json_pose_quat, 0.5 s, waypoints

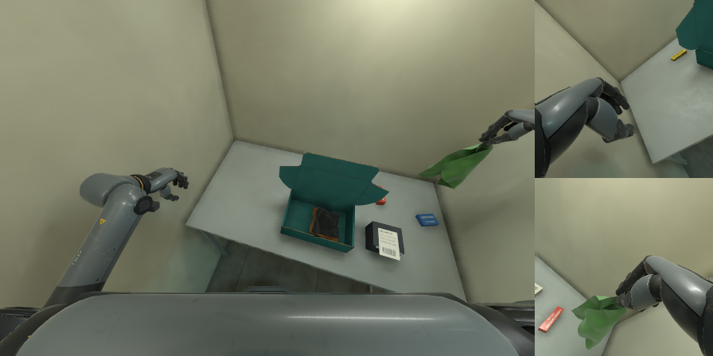R 538 -673 456, 20 -2 -98, 97 -12 20, 0, tips 16 37 124, 24 51 125, 6 50 125, -14 43 56. L 442 302 307, 9 -3 -100, -95 28 -9, 30, tips 17 -24 124, 26 -70 124, 6 -70 124, -15 -70 121. Base. Head 0 54. Camera 124 0 829, 58 0 -81, 0 -100 0
{"right": {"position": [0.538, -0.673, 0.456], "rotation": [0.074, 0.746, 0.659, 0.066], "gripper": 0.000, "thumb": [0.016, 0.037, 0.124], "index": [0.024, 0.051, 0.125], "middle": [0.006, 0.050, 0.125], "ring": [-0.014, 0.043, 0.056]}, "left": {"position": [0.442, 0.302, 0.307], "rotation": [0.026, -0.597, 0.801, -0.039], "gripper": 0.030, "thumb": [0.017, -0.024, 0.124], "index": [0.026, -0.070, 0.124], "middle": [0.006, -0.070, 0.124], "ring": [-0.015, -0.070, 0.121]}, "base": [0.000, 0.000, 0.000], "head": [0.001, 0.949]}

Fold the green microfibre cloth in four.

{"right": {"position": [0.466, -0.639, 0.457], "rotation": [0.059, 0.665, 0.742, 0.064], "thumb": [0.019, 0.059, 0.116], "index": [0.023, 0.041, 0.121], "middle": [0.006, 0.041, 0.120], "ring": [-0.013, 0.043, 0.056]}, "left": {"position": [0.441, 0.302, 0.307], "thumb": [0.017, -0.025, 0.124], "index": [0.025, -0.069, 0.125], "ring": [-0.014, -0.070, 0.121]}}
